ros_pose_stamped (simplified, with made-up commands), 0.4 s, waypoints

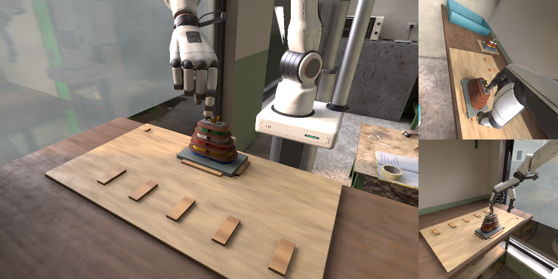R 519 -146 153, 0 1 -100, 70 71 1, 51, tips 21 18 176, 20 119 178, 9 62 105, -14 57 94, -30 56 84. Base. Camera 1054 184 380, -77 -44 -47, -51 86 1
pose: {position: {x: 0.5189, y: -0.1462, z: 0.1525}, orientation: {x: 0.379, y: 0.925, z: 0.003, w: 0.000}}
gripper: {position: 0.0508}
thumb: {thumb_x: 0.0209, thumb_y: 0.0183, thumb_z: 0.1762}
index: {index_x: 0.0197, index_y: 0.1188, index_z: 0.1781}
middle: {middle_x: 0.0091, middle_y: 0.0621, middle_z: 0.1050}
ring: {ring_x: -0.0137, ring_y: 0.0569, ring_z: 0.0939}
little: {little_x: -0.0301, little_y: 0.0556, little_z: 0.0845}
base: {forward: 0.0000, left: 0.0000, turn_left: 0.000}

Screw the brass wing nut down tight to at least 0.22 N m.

pose: {position: {x: 0.5229, y: -0.1464, z: 0.1531}, orientation: {x: 0.376, y: 0.927, z: -0.002, w: 0.001}}
gripper: {position: 0.0445}
thumb: {thumb_x: 0.0219, thumb_y: 0.0213, thumb_z: 0.1752}
index: {index_x: 0.0221, index_y: 0.1109, index_z: 0.1777}
middle: {middle_x: 0.0088, middle_y: 0.0623, middle_z: 0.1037}
ring: {ring_x: -0.0137, ring_y: 0.0568, ring_z: 0.0934}
little: {little_x: -0.0299, little_y: 0.0556, little_z: 0.0843}
base: {forward: 0.0002, left: 0.0008, turn_left: 0.000}
